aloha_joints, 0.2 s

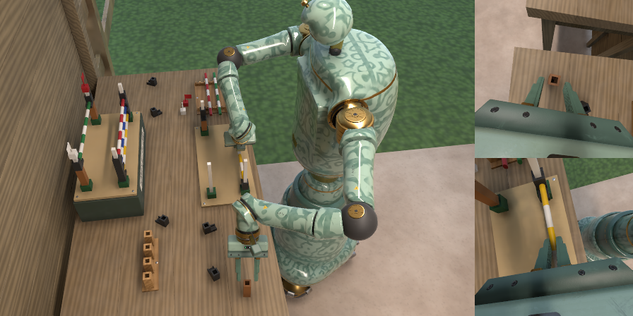R joints 91 -2 -108 93 -138 128 142, 362 -32 61, -1 -50 -87, -100 2 0, 11. L joints 87 78 -98 110 90 -107 -27, 412 519 88, 7 49 -87, 99 -14 0, 38. Torso joints 348. Base. Camera 517 1054 1188, -9 -67 -74, -99 14 0
[1.520, 1.368, -1.708, 1.917, 1.566, -1.874, -0.471, 0.35, 1.596, -0.036, -1.889, 1.628, -2.405, 2.233, 2.482, 0.10, 0.348, 0.000, 0.000, 0.000]

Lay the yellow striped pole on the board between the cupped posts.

[1.481, 1.362, -1.718, 1.878, 1.499, -1.801, -0.513, 0.35, 1.576, -0.038, -1.898, 1.616, -2.416, 2.216, 2.488, 0.06, 0.348, 0.000, 0.000, 0.000]
